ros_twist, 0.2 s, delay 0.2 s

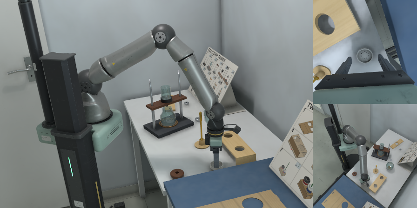R 107 -532 46, 0 0 -100, -97 -26 0, 80. Base. Camera -1237 -926 954, 82 40 -41, 40 -91 -9

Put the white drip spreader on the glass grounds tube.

twist: {linear: {x: -0.001, y: -0.001, z: -0.045}, angular: {x: 0.00, y: 0.00, z: 0.00}}
gripper: {position: 0.080}
cmd_vel: {linear: {x: 0.000, y: 0.000}, angular: {z: 0.00}}
